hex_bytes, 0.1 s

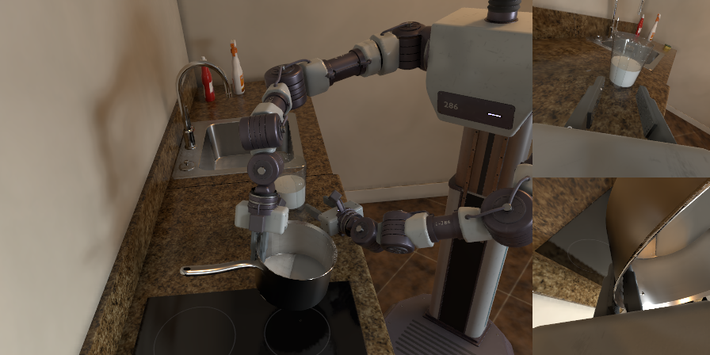R -85 694 709, -17 92 -34, 96 8 -27, 8. L 72 735 976, -49 17 85, 86 0 50, 52. Camera 1757, -5 54 84, 100 9 0

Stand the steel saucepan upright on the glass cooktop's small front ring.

7C286F8CE7AD804886FEE8008018027FF800800807
